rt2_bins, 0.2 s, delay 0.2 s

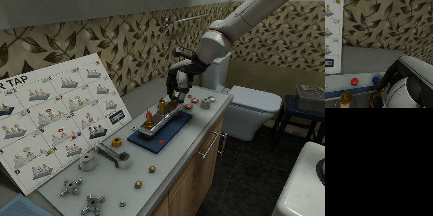R 621 18 93, 9 23 -97, 90 -43 -1, 3, tips 25 48 155, 26 81 157, 9 63 96, -14 59 85, -30 58 77. Base. Camera 192 515 453, 60 -61 -52, -72 -69 -2

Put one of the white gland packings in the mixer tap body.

0 128 128 128 128 128 128 255 128 128 128 128 128 128 128 128 128 128 128 128 128 128 128 128 128 128
